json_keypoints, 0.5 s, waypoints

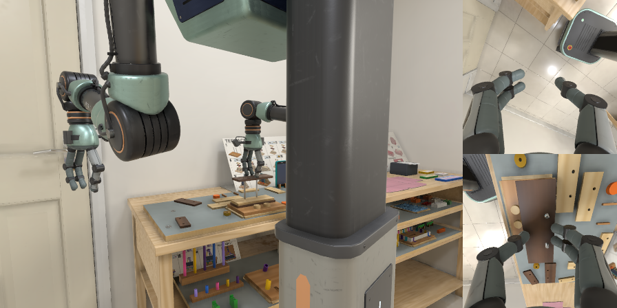R 389 -362 152, 1 -1 -100, 96 -27 1, 34, tips 0 -26 145, 12 26 147, -12 26 146. L 436 199 191, 0 0 -100, -96 -27 0, 48, tips 0 33 146, 12 -32 146, -12 -32 146. Base. Camera -287 390 326, 72 -68 -10, -69 -72 -2
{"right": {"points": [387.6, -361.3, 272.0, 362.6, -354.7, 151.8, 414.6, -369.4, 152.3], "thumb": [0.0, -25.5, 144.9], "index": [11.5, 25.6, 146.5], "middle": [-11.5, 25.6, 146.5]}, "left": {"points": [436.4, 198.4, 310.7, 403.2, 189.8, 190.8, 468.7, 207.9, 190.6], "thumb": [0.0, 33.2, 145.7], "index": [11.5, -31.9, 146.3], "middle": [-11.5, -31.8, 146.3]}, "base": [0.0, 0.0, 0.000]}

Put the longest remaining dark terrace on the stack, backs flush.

{"right": {"points": [387.4, -361.2, 255.0, 369.8, -356.7, 134.8, 407.4, -367.2, 135.3], "thumb": [0.0, -6.5, 137.9], "index": [11.5, 9.7, 141.5], "middle": [-11.5, 9.6, 141.5]}, "left": {"points": [436.4, 198.0, 310.7, 402.7, 189.4, 190.8, 469.1, 207.8, 190.7], "thumb": [0.0, 33.3, 144.8], "index": [11.5, -32.2, 146.3], "middle": [-11.5, -32.1, 146.4]}}
